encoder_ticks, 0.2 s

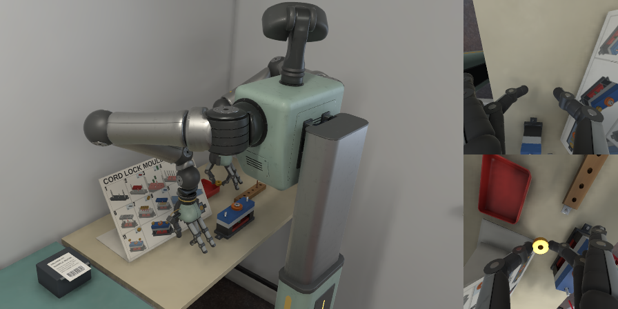R joints 91 34 -120 111 -62 -10 -48, 443 -168 126, 1 0 -100, -84 -54 0, 22, tips 0 -21 144, 23 87 141, 0 19 146, -23 80 145. L joints 83 32 -126 131 -62 -29 9, 289 155 93, 0 0 -100, 100 9 0, 42, tips 0 30 145, 23 -102 129, 0 -29 147, -23 -100 131. Torso joints 866. Base. Camera -600 1012 1018, 58 -69 -44, -74 -67 8
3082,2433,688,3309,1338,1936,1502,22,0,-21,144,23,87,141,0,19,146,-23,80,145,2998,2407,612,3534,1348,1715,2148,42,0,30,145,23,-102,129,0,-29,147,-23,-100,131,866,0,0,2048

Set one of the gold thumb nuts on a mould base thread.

3077,2383,701,3394,1312,1904,1585,7,0,-12,141,23,89,140,0,4,140,-23,80,144,3000,2407,612,3536,1346,1716,2150,42,0,31,145,23,-102,130,0,-29,147,-23,-103,128,865,0,0,2048
